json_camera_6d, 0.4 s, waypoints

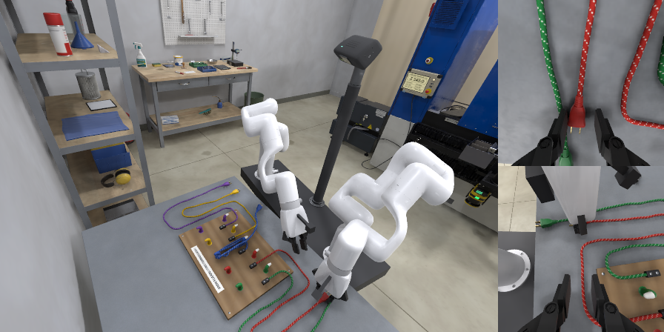R 194 305 920, 22 97 1, -88 21 -43, 29. L 271 449 849, -12 85 52, -66 -46 59, 38. Camera 858, 8 -82 -56
{"right": {"position": [0.194, 0.305, 0.920], "rotation": [0.419, -0.089, -0.904, -0.880, 0.205, -0.428], "gripper": 0.029}, "left": {"position": [0.271, 0.449, 0.849], "rotation": [-0.739, 0.275, -0.614, -0.663, -0.456, 0.593], "gripper": 0.038}}

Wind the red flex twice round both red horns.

{"right": {"position": [0.194, 0.306, 0.920], "rotation": [0.419, -0.088, -0.904, -0.880, 0.206, -0.428], "gripper": 0.029}, "left": {"position": [0.271, 0.451, 0.851], "rotation": [-0.740, 0.278, -0.613, -0.662, -0.463, 0.589], "gripper": 0.000}}
